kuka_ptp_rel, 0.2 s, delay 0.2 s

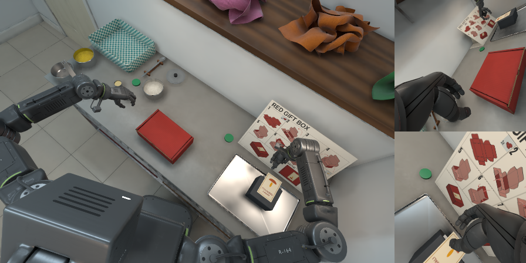R joints 74 72 -83 82 87 -79 22, 463 -449 163, -56 14 -82, 81 -16 -57, 27, tips 13 19 105, 20 59 106, 5 59 105, -9 34 55, -18 33 50. L joints 62 70 -68 106 94 -49 -22, 512 251 211, 6 -7 -100, -63 77 -9, 26, tips 12 -20 105, 17 -59 106, 4 -59 105, -10 -59 102, -23 -61 92. Torso joints 741. Base. Camera 146 -116 967, 41 4 -91, 28 -96 8

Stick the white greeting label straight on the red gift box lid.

R: PTP_REL {A1 0.63, A2 -8.96, A3 -11.17, A4 -16.80, A5 10.94, A6 -0.65, A7 -6.69}
L: PTP_REL {A1 -0.21, A2 0.00, A3 -0.10, A4 -0.07, A5 -0.04, A6 0.27, A7 -0.15}
L: GRIP(26.7)
SET_torso({t1 2.0})
